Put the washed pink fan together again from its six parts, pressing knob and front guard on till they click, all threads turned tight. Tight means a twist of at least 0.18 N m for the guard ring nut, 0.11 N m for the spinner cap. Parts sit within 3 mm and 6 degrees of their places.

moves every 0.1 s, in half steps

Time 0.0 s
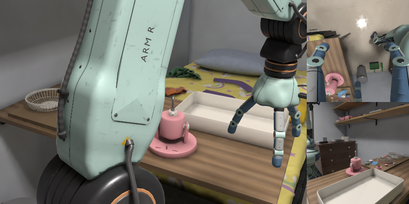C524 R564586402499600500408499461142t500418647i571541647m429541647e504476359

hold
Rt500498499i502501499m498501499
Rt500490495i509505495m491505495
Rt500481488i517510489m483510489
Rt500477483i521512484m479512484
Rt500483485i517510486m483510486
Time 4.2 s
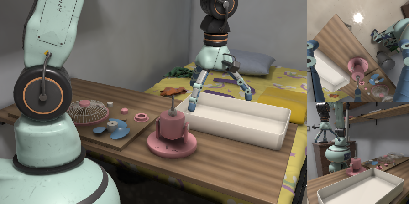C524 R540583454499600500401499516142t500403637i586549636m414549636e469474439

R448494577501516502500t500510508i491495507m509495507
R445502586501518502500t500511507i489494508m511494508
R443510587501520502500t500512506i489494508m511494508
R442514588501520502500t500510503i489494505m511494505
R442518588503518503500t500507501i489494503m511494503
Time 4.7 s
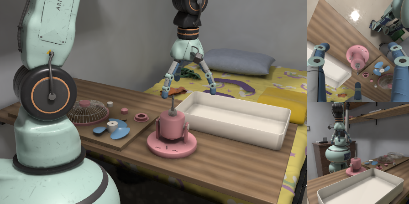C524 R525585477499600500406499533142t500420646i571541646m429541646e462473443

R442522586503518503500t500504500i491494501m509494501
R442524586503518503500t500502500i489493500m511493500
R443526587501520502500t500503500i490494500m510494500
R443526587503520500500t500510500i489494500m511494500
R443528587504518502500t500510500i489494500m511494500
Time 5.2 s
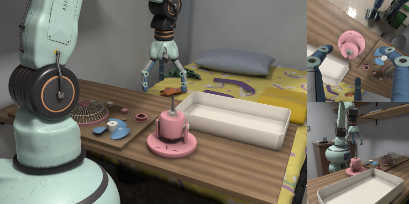C524 R510591501498600501413498549115t500429647i554531646m446531646e461475451

R444530584503518503500t500510500i489494500m511494500
R443532587503520503500t500508500i489494500m511494500
R443534587503520503500t500508500i489494500m511494500
R446534584503518500500t500509500i489494500m511494500
R447534582503518500500t500510500i490494500m510494500
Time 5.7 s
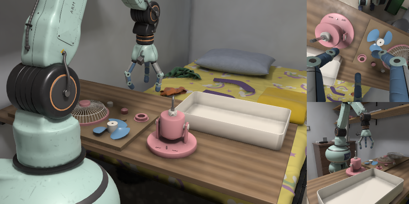C524 R495600524498600502423497563080t500443647i538522647m462522647e461481463

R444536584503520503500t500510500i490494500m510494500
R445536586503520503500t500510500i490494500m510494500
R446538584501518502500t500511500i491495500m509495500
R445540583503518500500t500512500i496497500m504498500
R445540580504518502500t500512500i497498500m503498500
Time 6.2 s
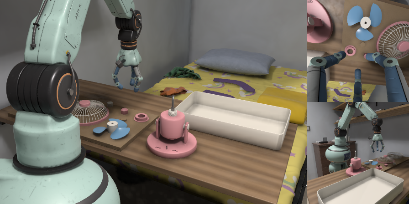C524 R480610546498600503435496576051t500461647i526515647m474515647e459491479

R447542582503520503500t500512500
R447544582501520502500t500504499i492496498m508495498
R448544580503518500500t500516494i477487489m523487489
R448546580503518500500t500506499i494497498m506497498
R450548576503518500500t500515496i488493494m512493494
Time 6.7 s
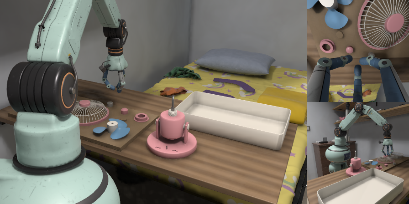C524 R465623568498600504450496587019t500477644i512507642m488507642e455506495

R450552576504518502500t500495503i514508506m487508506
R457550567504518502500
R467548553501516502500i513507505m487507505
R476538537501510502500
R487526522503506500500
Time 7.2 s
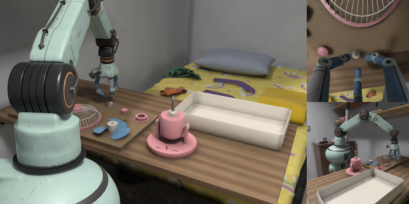C524 R456635583498600505462494592040t500472646i524514647m476514647e450523506

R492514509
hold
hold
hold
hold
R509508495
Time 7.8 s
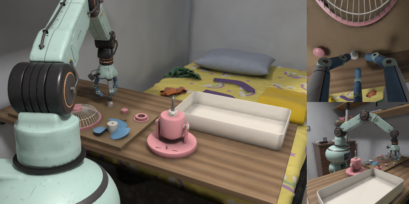C524 R455636583498600506463494593041t500472646i525514647m476514647e450525507

R514516488
R511524491
R503528497
R500528500
R500524500
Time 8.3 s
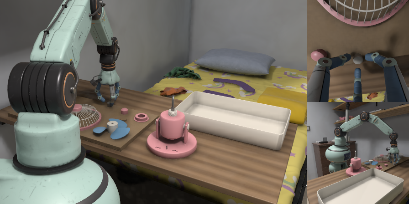C524 R457642582498600506463494593041t500472646i525514647m476514647e451527508

R500514500
hold
hold
R500500500t500505500i496498500m504498500
hold
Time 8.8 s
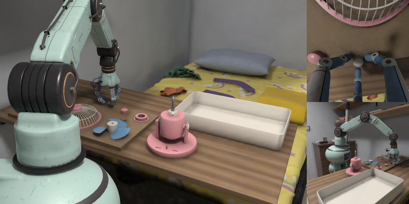C524 R457644582498600506463494593037t500474646i523513647m477513647e451528508

Rt500505500i496498500m505498500
Rt500505500i496498500m505498500
Rt500505500i496498500m504497500
Rt500505500i496497500m504497500
Rt500505500i496497500m504497500
Rt500501500i499499500m501500500
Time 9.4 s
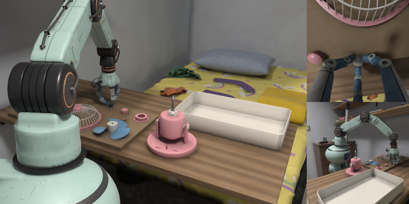C524 R457644582498600506463494593023t500482647i518510647m483510647e451528508

Rt500503498i495497497m505497497
Rt500505497i492496496m508496496
R500494500m507496496
R500482500i493497497
R500476500
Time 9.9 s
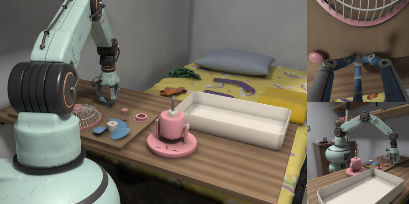C524 R457642582498600506463494593022t500482646i517510646m484509646e451527508

R500476500
R500482500
hold
R500498500
hold
hold
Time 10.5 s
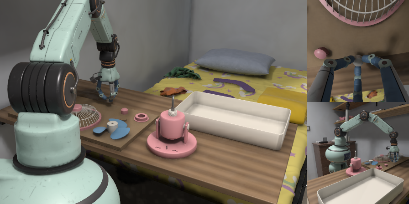C524 R457639582498600506463494593022t500482646i517510646m484509646e451525507

R507494486500504500500t500508496i489494494m510494495
R515486468500506500500t500512494i484491491m515491492
R523480448500510500500
R531480430500514500500m516492492
R537482417498516501500i485491492
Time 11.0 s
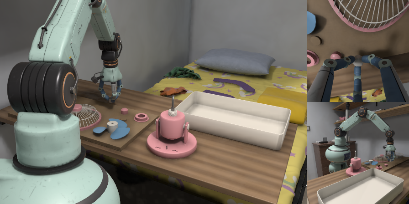C524 R462635571498600507470493595020t500483646i516510646m484509646e453515502

R540484409498518501500
R542484405499520498500
R543484404499520498500
R542486405498518501500
R542488405498518501500
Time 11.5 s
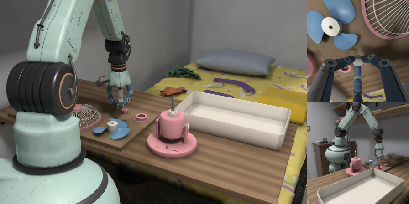C524 R473631546499600507487493599020t500483646i516509646m484509646e458499489

R543490406497518500500
R543490404499518498500
R544490405499518498500
R544492408499518498500
R546492409498518501500
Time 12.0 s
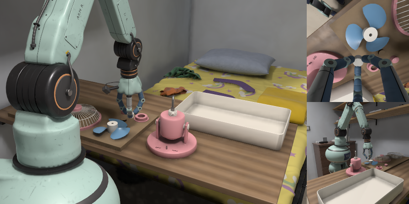C524 R484628520501600507504493600020t500483646i516509646m484509646e463490477

R546492407498518501500
R550494405499520498500
R551496407499520498500
R554496413497518500500
R556498416497518500500
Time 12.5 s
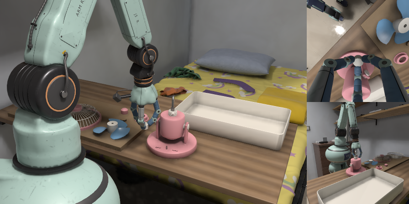C524 R498626495501600506521494597020t500483646i516509646m484509646e470484465

R557500431499516498500
R553502451499512498500
R548508479499510498500
R541514504500508500500
R533526516500506500500
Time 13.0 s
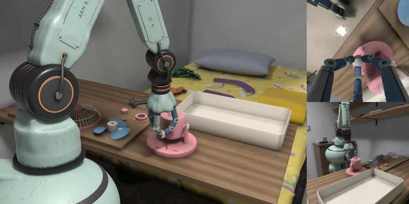C524 R511627485502600506532494594020t500483646i516509646m484509646e478486462

R524536519499506498500
R513536512
R505528506
R500514500
hold
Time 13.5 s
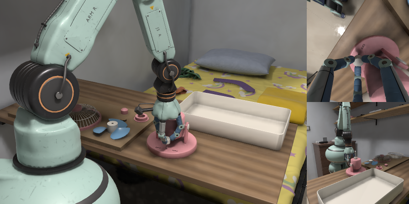C524 R514635488502600505535494594020t500483646i516509646m484509646e483492467

hold
hold
R501508504
R504514507
R502516506
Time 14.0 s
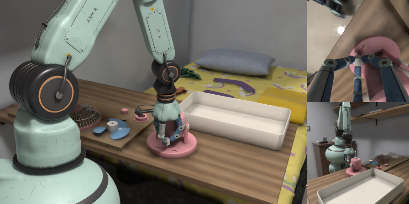C524 R515636488502600505535494594020t500483646i516509646m484509646e484493468

R501514504
R500508500
hold
hold
hold
R501502502
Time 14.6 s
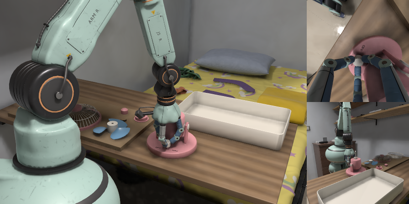C524 R515638489502600505535494594020t500483646i516509646m484509646e485494469

R501504502
R501508502
R500512500
hold
hold
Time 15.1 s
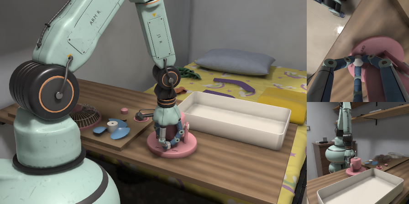C524 R515640489502600505535494594020t500483646i517509646m484509646e487496470

R500500500
hold
R500502500t500516492i480488488m519489488
R500508500t500527483i467481474m533481474
R500512500t500526484i468482476m531482476
R501510502t500509496i488493494m511493494
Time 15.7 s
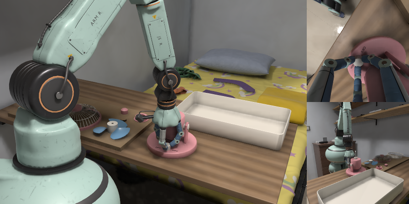C524 R515642489502600505535494594019t500484645i516509646m485508645e487497470

Rt500498500i501501500m499501500
Rt500496500i503502500m497502500
Rt500494500i504502500m496503500
R500502500t500493501i505503500m494503500
Rm495503501
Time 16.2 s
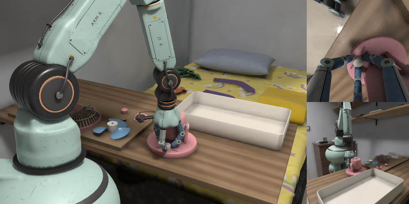C524 R515642489502600505535494594032t500476646i521512646m479512646e488497471

Ri502501501
R500498500m499501501
R500488500
R500478500
R500476500503500500500
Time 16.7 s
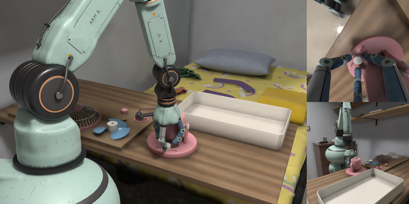C524 R515639489503600506535494594036t500475646i523513647m477513647e486495469

R498480501
R501486502
hold
R500500500
Rt500504501i495497500m505497500
hold
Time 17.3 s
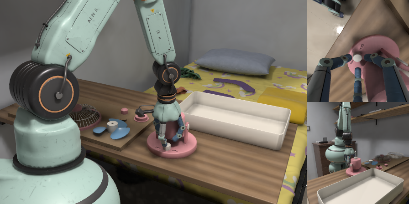C524 R515637489502600507535493594034t500475646i522512647m478513647e485493468

Rt500505500i495497500m505497500
Rt500506500i495497500m505497500
Rt500506500i495497500m505497500
Rt500505500i495497500m505497500
Rt500506500i495497500m505497500
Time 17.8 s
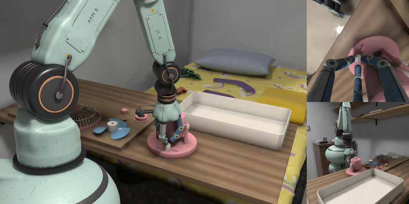C524 R515637489502600507535493594016t500484647i514508647m486508647e485493468

Rt500506500i495497500m505497500
Rt500506500i495497500m505497500
Rt500506499i494497499m505497499
Rt500506499i494497499m505497499
Rt500502500i498499499m502499499
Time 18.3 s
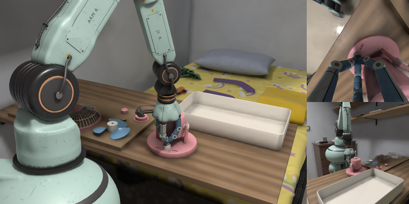C524 R515637489502600507535493594000t500493647i507504647m492505647e485493468

R500502500t500503498i495497497m505497497
R500506500t500504498i494496497m506496497
R501512502
R501516502
R501516502i495497497
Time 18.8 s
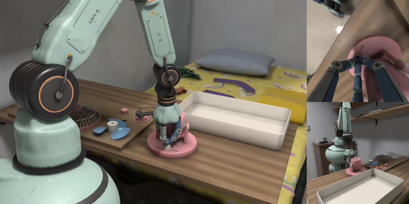C524 R515639489502600507535493594000t500493646i506504647m493504647e486495469

R501520502t500510495i487492492m513492492
R501526504t500524483i470482473m530483473
R502530506t500535470i459476452m541476452
R502534506t500536468i459476448m541476448
Rt500535470i459476450m541476450
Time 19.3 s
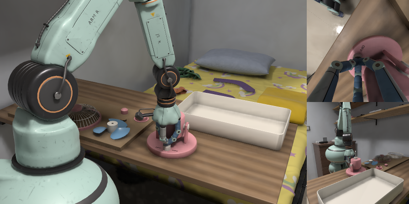C524 R515640489503600507535493593000t500496644i505504645m495504645e487495469

R502532506
Rm540476451
hold
R502530506
R502514506
R501494504
R497464500500498500500
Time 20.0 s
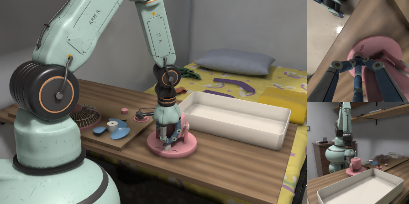C524 R515638489502600506534493594000t500496644i504504645m495504645e486495469

R489434494500496500500
R477434486500496500500
R465448488498494501500
R450464504498490501500
R433470524498488501500
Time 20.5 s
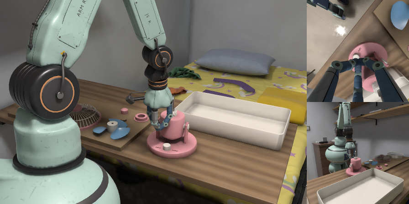C524 R506624489502600506528493596000t500496644i504504645m495504645e474484461

R419478542497486500500
R413484552498486501500t500530475i463478458m537478459
R413490558498486501500t500525481i468481468m532481468
R412492564498484501500t500520485i473484476m527485476
R412494567500484503500t500514490i480488484m520489484
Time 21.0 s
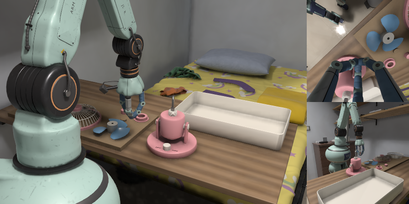C524 R483620504501600504515495599000t500495645i505504645m495504645e461481464

R412498567500484503500t500508494i487493491m513494491
R416500565500484500500t500502498i495498497m505498497
R415502567500486500500t500499500i499500499m501500499
R416502568500486503500t500497501i501501501m499501501
R416502571500484503500m499501501
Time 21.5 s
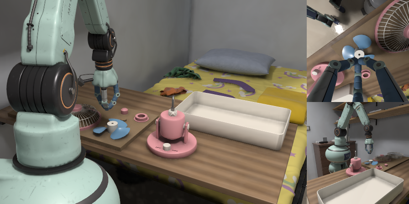C524 R460620522501600504501496600002t500491645i507505646m492505646e451484472

R418504570500484503500i500500501
R419506566498484501500t500490501i509505501m491505501
R419506568500486500500t500479501i519511500m482511500
R418506570501486502500t500470501i528516500m473516500
R418508570500484503500t500465500i532518500m469518500
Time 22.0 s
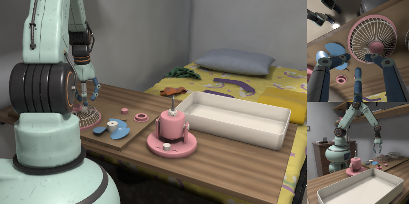C524 R438622541500600503487497599051t500466647i528517647m472517647e442491482

R422510569498484501500t500464500i533519500m467519500
R419510571500484500500t500464499i534519499m466519499
R420510570501486502500t500464496i534519496m466519496
R422512569501486502500t500464488i533519487m467519487
R422514569500484500500t500467481i531517481m469517481
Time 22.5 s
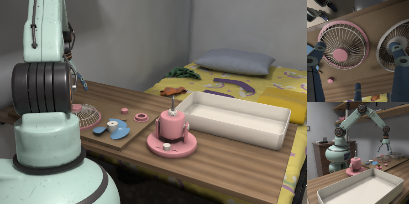C524 R416625560500600501472499596142t500407640i579546641m421546641e431503493

R420516570500484500500
R423518570500486500500t500489490
R420520570500486500500
R423522567500486500500
R434524561501486502500
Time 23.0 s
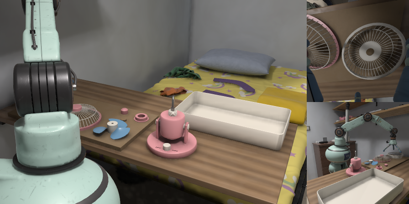C524 R395630578501600500459501591142t500391627i595555629m406554630e420524504

R444526552501488502500
R459524536501492502500
R474522522501494502500
R491512511
hold
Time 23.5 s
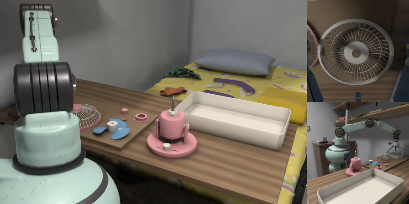C524 R387635585500600500454500589142t500391627i595555629m406554630e414540509

R500500500
hold
R500502500
R503508497
R509516495
R507522496
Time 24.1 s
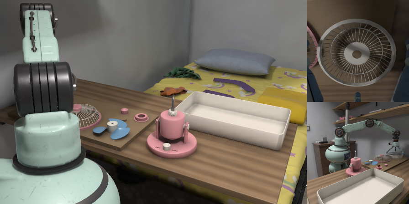C524 R388637584500600500454500589142t500391627i595555629m406554630e415540509

R502522499
R500516500
hold
hold
Rt500505504i495497503m505497503
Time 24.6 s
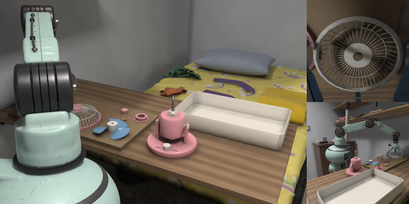C524 R389640584500600500454500589142t500391627i595555629m406554630e415541509

hold
Ri495497503m505497503
Rt500506505i495497503m505498503
Rt500506505i499500500m501500500
Ri500501500m500501500
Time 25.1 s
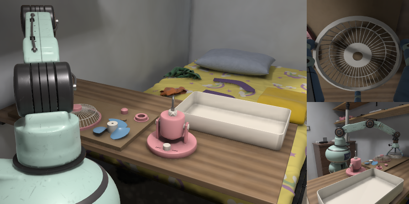C524 R389640584500600500454500589142t500398634i588550634m412550634e415541509

Rt500502501i496498503m504498503
Rt500505502i489494507m511494507
Rt500509504i482489510m518489510
Rt500510505i482490510m518490510
R500500500t500510506
R500490500
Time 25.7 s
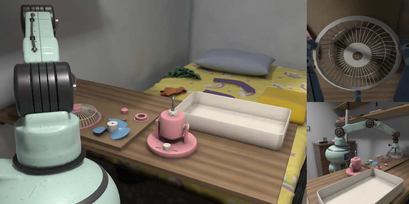C524 R389640584499600500454499589142t500399633i587549635m414549635e415541509

R499480498
R499474498m517492509
R500476500
R501484502
hold
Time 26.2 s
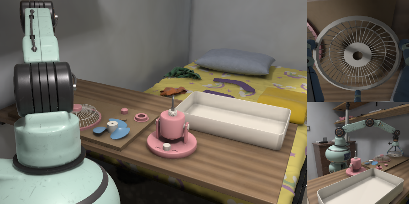C524 R388635584500600500454500589142t500399634i587549635m414549635e415538508

R500500500
hold
R500498500
R505484496500498500500
R513470491500494500500
R534456481500490500500
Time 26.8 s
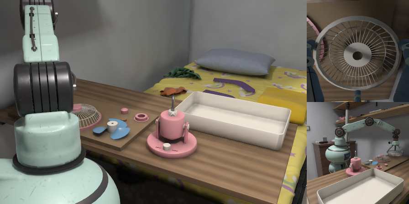C524 R390632583500600500452500588142t500399634i587549635m414549635e416534507

R551448471500488500500
R565448462500488500500
R575450455499486498500
R580454451499484498500
R584456450499484498500
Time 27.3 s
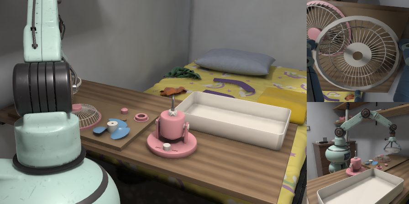C524 R407618573499600501441499581142t500399634i587549635m414549635e426512499

R584462450499486498500
R584462450499486498500
R586464449499484498500
R584466450500484500500
R586468449500486500500
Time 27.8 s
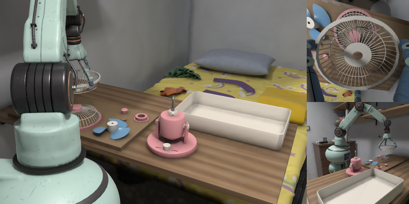C524 R430608559499600501430499572142t500399634i587549635m414549635e438495487

R586468449499486498500
R588468449499484498500t500509505i482491510m517493509
R587470450499484498500
R586472449497486500500
R586474449497486500500
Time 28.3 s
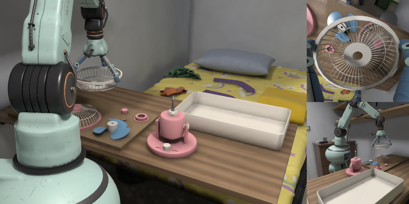C524 R454600545499600501421498561142t500399634i587549635m414549635e447485475

R588474449499486498500
R587476450499486498500
R587476450499484498500
R586478449499484498500
R587478448499486498500
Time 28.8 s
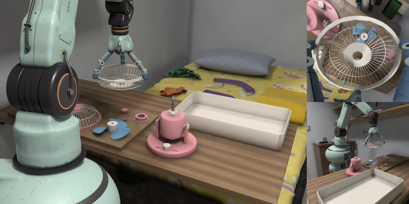C524 R477593531498600500413498549142t500399634i587549635m414549635e454480464

R587480448499486498500
R588482449499486498500
R590482448499484498500
R590486448499484498500
R590488448499486498500
